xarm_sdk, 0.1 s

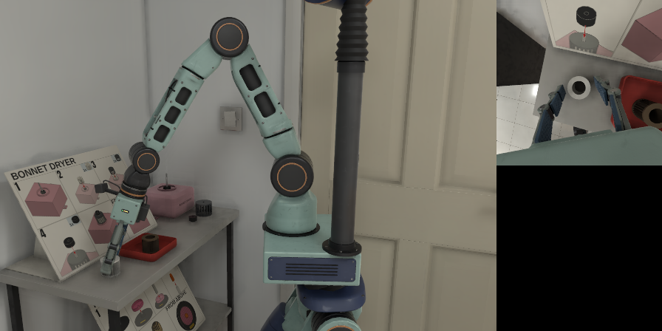R 490 63 40, 34 5 -94, 14 -99 0, 70. Base. Camera 87 1095 527, 5 -97 -22, -100 -5 0
arm.set_servo_cartesian([490.5, 62.7, 40.0, -180.0, -20.1, 8.2])
arm.set_gripper_position(429)
base.move(0.0, 0.0, 0.0)

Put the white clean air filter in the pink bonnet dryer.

arm.set_servo_cartesian([491.7, 62.6, 36.1, -180.0, -20.3, 8.1])
base.move(-0.1, 0.0, 0.0)
